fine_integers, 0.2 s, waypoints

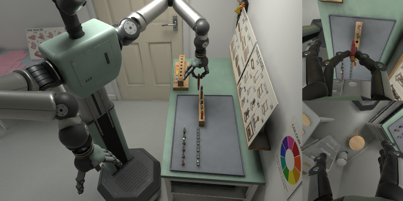R 488 -273 423, 0 0 -100, 0 100 0, 126, tips 0 -75 145, 23 74 147, 0 74 147, -23 74 147. L 314 513 254, -3 -1 -100, 80 61 -3, 9, tips 0 15 144, 23 -78 145, 0 -12 146, -23 -85 143. Base. Camera 932 -333 1114, -57 43 -70, 69 71 -12
48842,-27336,42338,1,-31384,7,12610,0,-7531,14509,2303,7364,14674,0,7364,14674,-2303,7364,14674,31410,51255,25386,-13872,-27986,353,878,0,1456,14437,2303,-7823,14489,0,-1192,14606,-2303,-8481,14253,0,0,0

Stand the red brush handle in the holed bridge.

48792,-27308,42389,3,-31392,13,12610,0,-7528,14510,2303,7360,14675,0,7360,14675,-2303,7360,14675,26549,52912,25594,-13878,-27988,448,0,0,545,14090,2303,-7793,14490,0,295,13962,-2303,-8581,14152,12,-12,-3
